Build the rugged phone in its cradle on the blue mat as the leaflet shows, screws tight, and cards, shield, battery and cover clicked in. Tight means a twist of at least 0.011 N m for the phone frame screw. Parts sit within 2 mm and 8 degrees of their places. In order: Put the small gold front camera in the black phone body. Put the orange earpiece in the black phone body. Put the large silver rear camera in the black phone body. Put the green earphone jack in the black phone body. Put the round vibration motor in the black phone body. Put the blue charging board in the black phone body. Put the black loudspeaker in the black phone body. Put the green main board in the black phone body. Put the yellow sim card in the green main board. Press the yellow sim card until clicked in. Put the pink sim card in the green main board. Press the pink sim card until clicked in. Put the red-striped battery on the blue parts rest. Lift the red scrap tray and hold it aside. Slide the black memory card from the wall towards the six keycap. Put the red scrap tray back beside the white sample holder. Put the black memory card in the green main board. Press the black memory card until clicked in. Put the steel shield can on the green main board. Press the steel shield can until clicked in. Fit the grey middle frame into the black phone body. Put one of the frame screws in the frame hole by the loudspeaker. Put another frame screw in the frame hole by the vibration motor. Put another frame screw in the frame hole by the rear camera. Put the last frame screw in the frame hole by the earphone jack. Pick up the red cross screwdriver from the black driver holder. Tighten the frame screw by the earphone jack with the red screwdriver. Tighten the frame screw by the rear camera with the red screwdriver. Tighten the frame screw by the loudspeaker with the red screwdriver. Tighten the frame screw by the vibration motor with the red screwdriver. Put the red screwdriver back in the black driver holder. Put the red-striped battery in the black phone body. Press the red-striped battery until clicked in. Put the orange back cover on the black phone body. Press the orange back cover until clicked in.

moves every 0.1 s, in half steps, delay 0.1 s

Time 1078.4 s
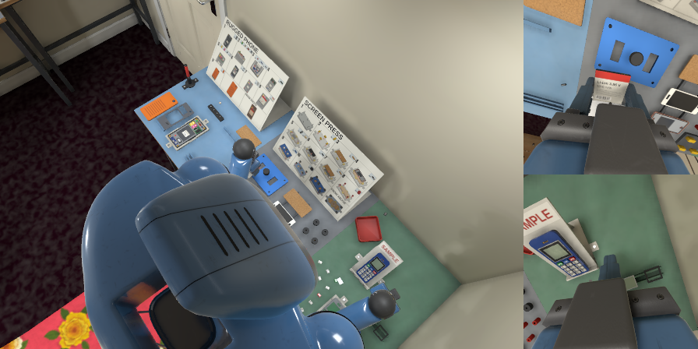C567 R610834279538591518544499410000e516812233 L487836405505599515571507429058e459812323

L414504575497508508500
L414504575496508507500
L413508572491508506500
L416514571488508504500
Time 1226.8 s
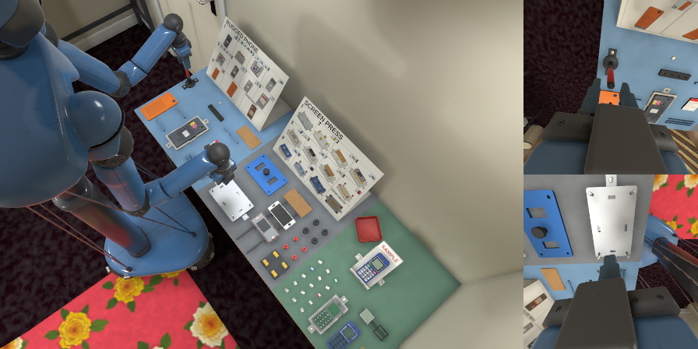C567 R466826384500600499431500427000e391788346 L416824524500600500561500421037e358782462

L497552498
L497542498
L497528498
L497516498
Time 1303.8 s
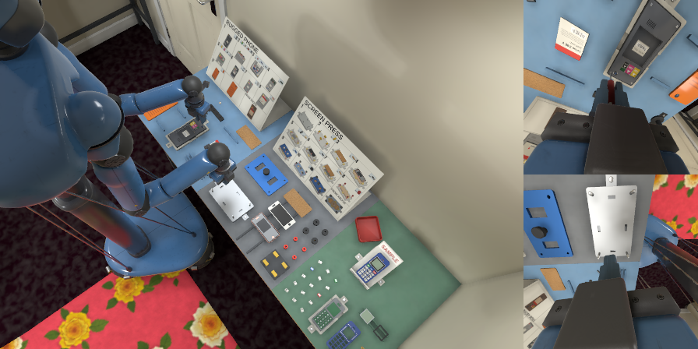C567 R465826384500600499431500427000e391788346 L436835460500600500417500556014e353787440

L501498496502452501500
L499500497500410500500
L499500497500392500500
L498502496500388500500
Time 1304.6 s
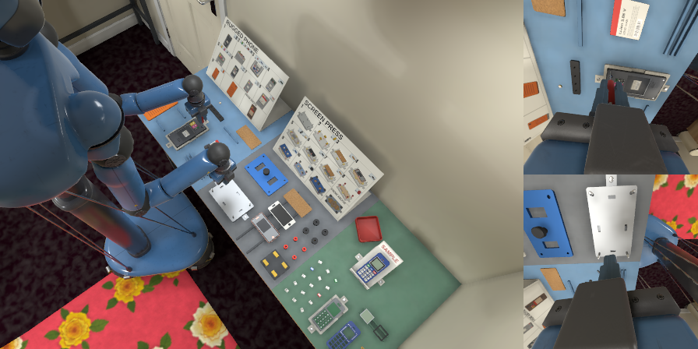C567 R466826384500600499431500427000e391788346 L437835460500600499426499432014e354786440

L498502499500388500500
L498502499500386500500
L498502499500386500500
L497500498501388498500
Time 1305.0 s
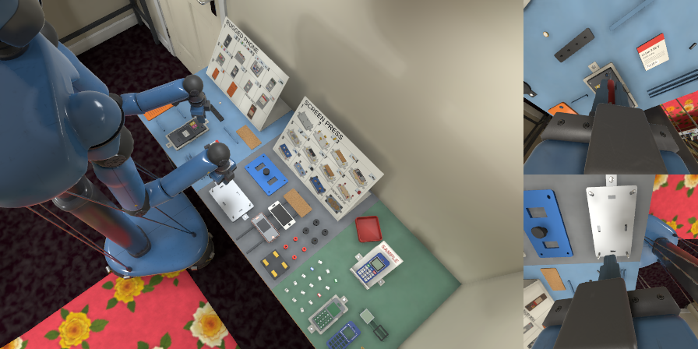C567 R466826384500600499431500427000e391788346 L437835460500600499504499400014e355786440

L497500501500388500500
L496502499500388500500
L496502499500386500500
L496502499500388500500
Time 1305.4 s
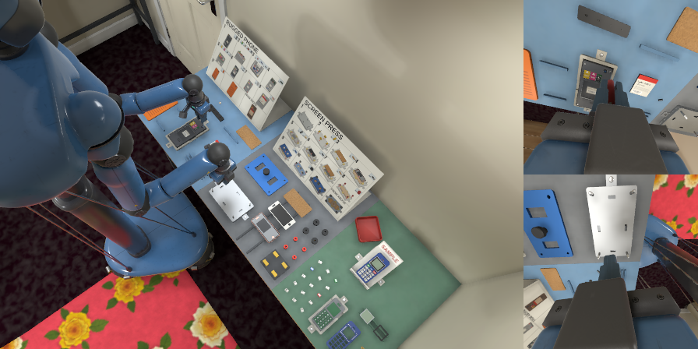C567 R466826384500600499431500427000e391788346 L437835460500600500579500438014e354786440

L497502498500388500500
L495502497500388500500
L495500497500386500500
L498500496502386501500
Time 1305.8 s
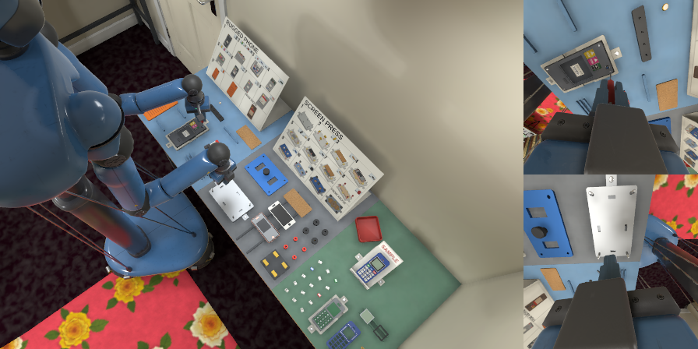C567 R466826384500600499431499427000e391788346 L437835460500600500598500520014e354787440

L498502496502388501500
L497502498500396500500
L495504497501434498500
L495506497
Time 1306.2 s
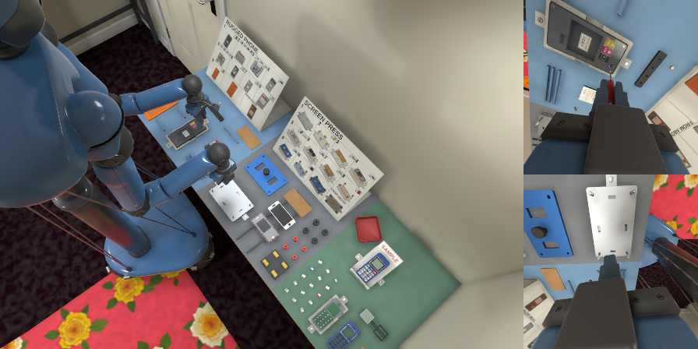C567 R466826384500600499431500427000e391788346 L436835460500600500555500584014e354787440

L497506498500498500500
L497508498
hold
hold
L497508498500520500500
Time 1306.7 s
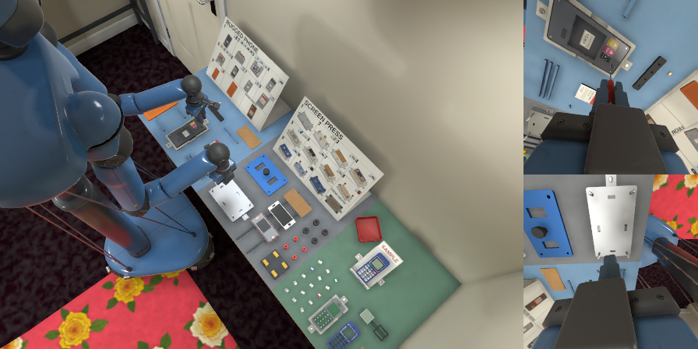C567 R465826384500600499431500427000e391788346 L436835460501600500551500586014e353787440

L497506498500554500500
L497508498500576500500
L499508497500582500500
L501508498499584502500
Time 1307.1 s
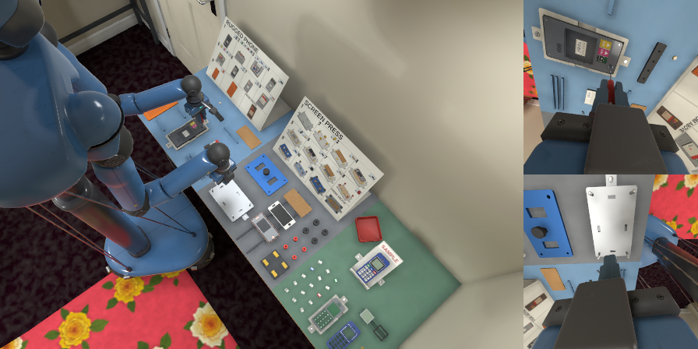C567 R465826384500600499431500427000e391788346 L436835460501600500577499564014e353787440

L500506500499586502500
L498506499500586500500
L498508499501584498500
L498508499500584500500
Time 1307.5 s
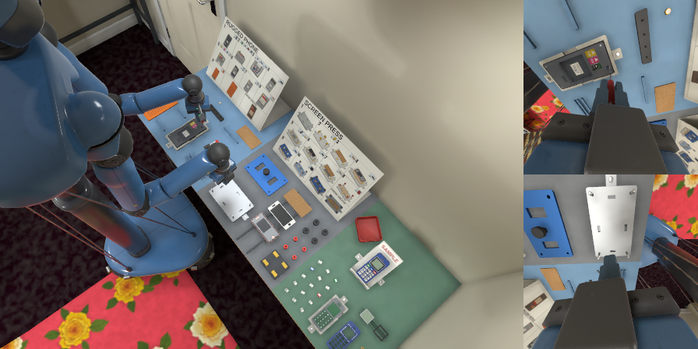C567 R465826384500600499431500427000e391788346 L437835461500600500600500506014e354787440

L497508498500584500500
L495508497501586498500
L496508495502586501500
L496508495502586501500
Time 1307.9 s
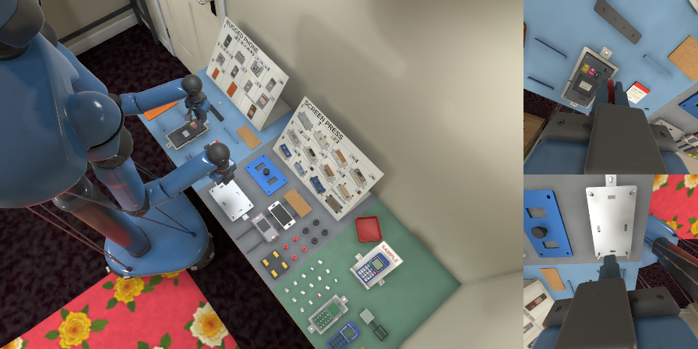C567 R465826384500600499431500427000e391788346 L437835460501600500584499446014e353787440

L498508496499584502500
L498508496499584502500
L496508495500586500500
L499508494500586500500
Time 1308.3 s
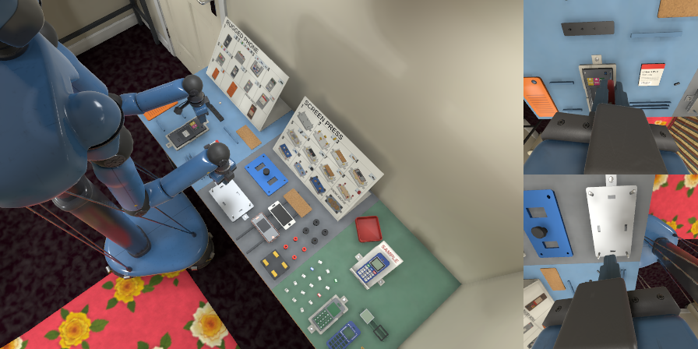C567 R465826384500600499431500427000e391788346 L437835460500600499536499407014e354786440

L499508494500584500500
L498508496500584500500
L498508496500586500500
L498506496500586500500
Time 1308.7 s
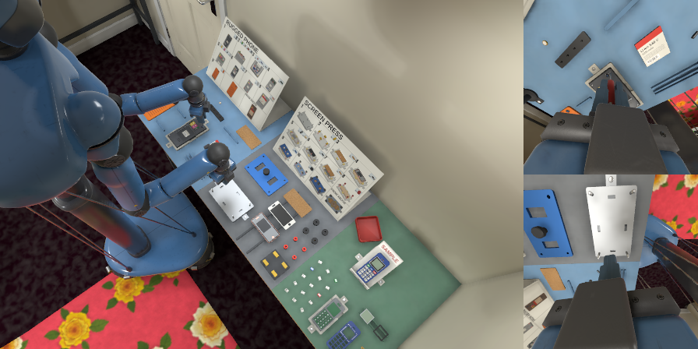C567 R465826384500600499431500427000e391788346 L437835460500600500474500404014e354786440

L497508498500584500500
L495508497501582498500
L495506497501572498500
L497508498500560500500
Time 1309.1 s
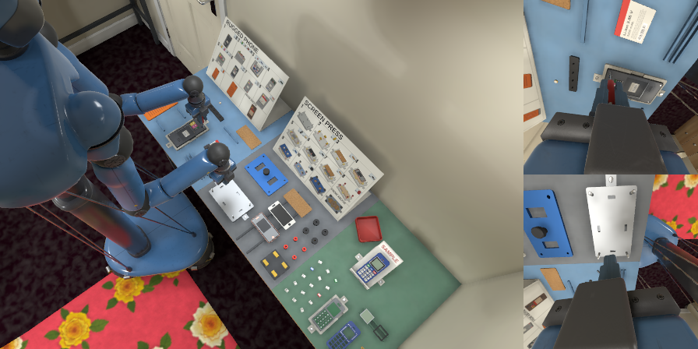C567 R465826384500600499431500427000e391788346 L437835459500600500422500437014e354787440

L495508497500556500500
L495508497500556500500
L495508497500568500500
L495508497500580500500
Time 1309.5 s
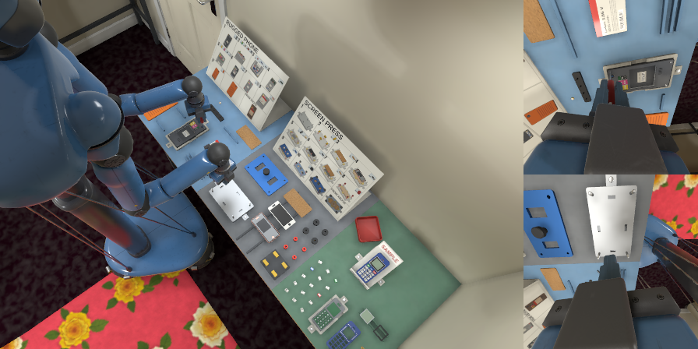C567 R465826384500600499431500427000e391788346 L437835459500600500403500476014e354787440

L495508497500584500500
L497508498499584502500
L497508498499578502500
L497508498500550500500
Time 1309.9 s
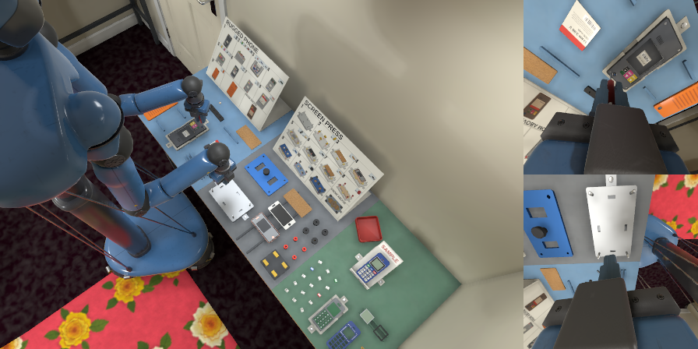C567 R465826384500600499431500427000e391788346 L436835460500600500407500536014e353787440

hold
hold
hold
L497498498
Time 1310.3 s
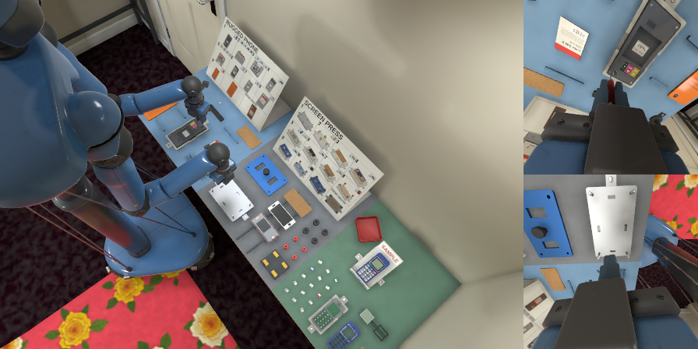C567 R465826384500600499431500427000e391788346 L436835460500600500416500555014e353787440

L498498496500494500500
L501500496500454500500
L501502496500412500500
L501502496500392500500
